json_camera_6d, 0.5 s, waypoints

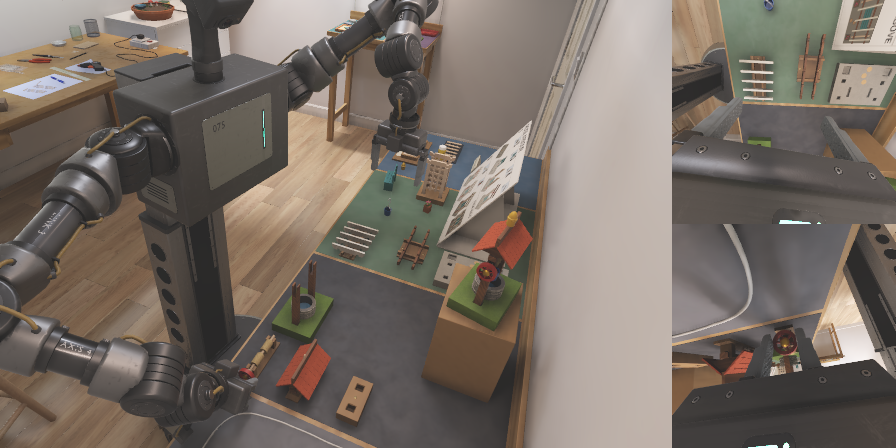R -183 308 899, 24 18 95, -91 -29 28, 32. L 149 -128 1137, -6 80 60, 83 37 -41, 110. Base. Camera 823, 6 -80 -60
{"right": {"position": [-0.183, 0.308, 0.899], "rotation": [-0.326, 0.941, -0.097, -0.915, -0.287, 0.284], "gripper": 0.032}, "left": {"position": [0.149, -0.128, 1.137], "rotation": [0.552, -0.471, 0.688, 0.832, 0.372, -0.412], "gripper": 0.110}, "base": [0.000, 0.000, 0.000]}

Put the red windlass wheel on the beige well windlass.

{"right": {"position": [-0.181, 0.304, 0.903], "rotation": [-0.325, 0.941, -0.091, -0.914, -0.288, 0.284], "gripper": 0.047}, "left": {"position": [0.149, -0.128, 1.137], "rotation": [0.552, -0.471, 0.688, 0.832, 0.372, -0.412], "gripper": 0.110}, "base": [0.000, 0.000, 0.000]}
